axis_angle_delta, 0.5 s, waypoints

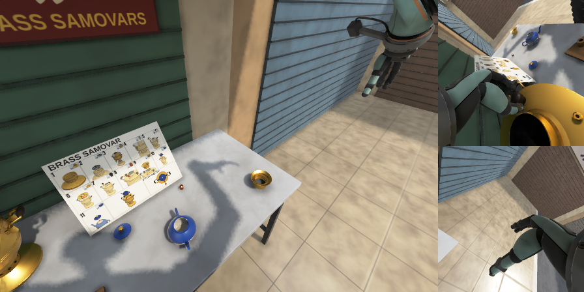R 520 -439 530, 1 0 -100, 50 -87 1, 81, tips 13 -10 103, 18 89 104, 3 90 105. L 428 585 246, 0 0 -100, -55 84 -1, 30, tips 12 -18 105, 20 -60 105, 5 -60 105. Base. Camera 133 -8 689, 77 -9 -63, -10 -99 1

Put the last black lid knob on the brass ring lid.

right position: 0.0 0.0 0.0; rotation: 0.65 -0.76 0.01 0.1; thumb: 0.0 0.0 0.0
left position: 0.0 -4.0 3.0; rotation: 0.00 0.01 1.00 9.5; gripper: 4.2; thumb: 0.0 0.6 -0.1; index: 0.0 -0.6 0.0; middle: 0.0 -0.7 0.0
base: 0.0 0.0 0.0
